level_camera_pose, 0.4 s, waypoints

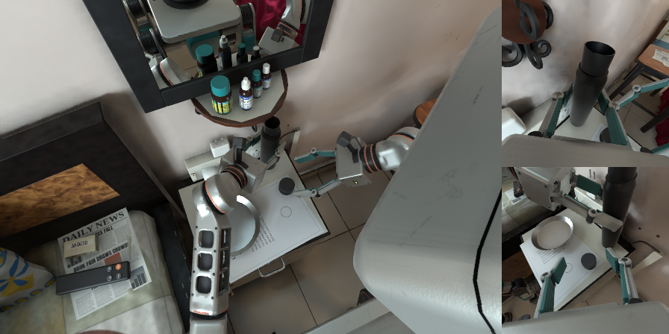R 132 715 316, -74 67 7, 9 0 100, 90. L 50 689 407, 49 42 76, 84 0 -54, 57. Camera 816, 0 90 43, 100 0 0
R533679329426567507509500600090 L512672352549542576584500446057

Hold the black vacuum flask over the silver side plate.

R533679329426567506508500600090 L512672352548543576584500446040
